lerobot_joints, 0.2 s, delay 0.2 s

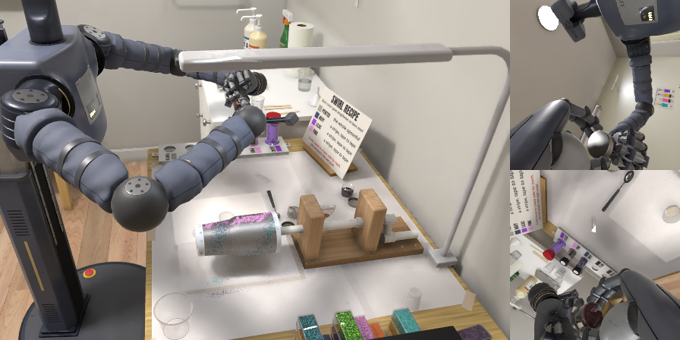R joints 78 44 -76 100 130 -53 122, 506 5 314, -11 98 17, 0 17 -99, 31, tips 16 22 125, 24 67 126, 6 68 126, -10 43 56, -22 41 51. L joints 62 41 -67 84 -1 71 41, 502 41 321, 11 -98 -16, 64 19 -75, 32, tips 15 -22 124, 24 -70 125, 6 -69 125, -10 -43 56, -22 -41 51. Torso joints 661. Base. Camera 458 -1022 811, 7 83 -56, 100 -6 3
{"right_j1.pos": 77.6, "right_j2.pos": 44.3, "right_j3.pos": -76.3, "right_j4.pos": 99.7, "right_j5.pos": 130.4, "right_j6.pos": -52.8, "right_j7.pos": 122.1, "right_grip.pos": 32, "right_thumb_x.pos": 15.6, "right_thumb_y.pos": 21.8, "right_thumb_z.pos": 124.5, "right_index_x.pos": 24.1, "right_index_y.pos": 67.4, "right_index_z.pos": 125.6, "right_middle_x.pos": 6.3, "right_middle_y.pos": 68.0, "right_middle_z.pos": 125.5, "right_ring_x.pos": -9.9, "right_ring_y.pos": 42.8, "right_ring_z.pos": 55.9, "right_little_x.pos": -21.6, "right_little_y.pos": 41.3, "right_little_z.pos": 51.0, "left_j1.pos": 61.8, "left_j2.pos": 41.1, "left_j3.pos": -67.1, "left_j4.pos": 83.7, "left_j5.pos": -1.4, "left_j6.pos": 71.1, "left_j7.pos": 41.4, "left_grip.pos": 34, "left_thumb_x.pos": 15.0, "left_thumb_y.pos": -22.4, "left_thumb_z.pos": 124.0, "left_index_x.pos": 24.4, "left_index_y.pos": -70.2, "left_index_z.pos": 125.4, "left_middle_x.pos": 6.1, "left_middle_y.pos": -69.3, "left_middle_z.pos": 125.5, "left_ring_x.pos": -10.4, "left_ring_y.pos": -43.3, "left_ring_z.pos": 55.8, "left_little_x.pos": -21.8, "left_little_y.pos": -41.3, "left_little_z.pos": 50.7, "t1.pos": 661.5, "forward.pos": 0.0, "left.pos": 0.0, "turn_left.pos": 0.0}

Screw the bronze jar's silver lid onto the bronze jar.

{"right_j1.pos": 79.4, "right_j2.pos": 38.0, "right_j3.pos": -77.7, "right_j4.pos": 86.9, "right_j5.pos": 143.8, "right_j6.pos": -70.5, "right_j7.pos": 133.8, "right_grip.pos": 17, "right_thumb_x.pos": 16.2, "right_thumb_y.pos": 39.7, "right_thumb_z.pos": 120.5, "right_index_x.pos": 22.4, "right_index_y.pos": 57.3, "right_index_z.pos": 122.8, "right_middle_x.pos": 6.1, "right_middle_y.pos": 58.2, "right_middle_z.pos": 121.8, "right_ring_x.pos": -10.0, "right_ring_y.pos": 43.1, "right_ring_z.pos": 55.7, "right_little_x.pos": -20.9, "right_little_y.pos": 40.6, "right_little_z.pos": 51.6, "left_j1.pos": 67.3, "left_j2.pos": 38.5, "left_j3.pos": -65.9, "left_j4.pos": 79.7, "left_j5.pos": -14.8, "left_j6.pos": 80.8, "left_j7.pos": 27.7, "left_grip.pos": 18, "left_thumb_x.pos": 16.9, "left_thumb_y.pos": -52.3, "left_thumb_z.pos": 114.0, "left_index_x.pos": 21.4, "left_index_y.pos": -52.4, "left_index_z.pos": 120.5, "left_middle_x.pos": 5.8, "left_middle_y.pos": -56.2, "left_middle_z.pos": 120.8, "left_ring_x.pos": -10.7, "left_ring_y.pos": -43.7, "left_ring_z.pos": 56.2, "left_little_x.pos": -21.2, "left_little_y.pos": -40.9, "left_little_z.pos": 51.3, "t1.pos": 661.5, "forward.pos": 0.0, "left.pos": 0.0, "turn_left.pos": 0.0}
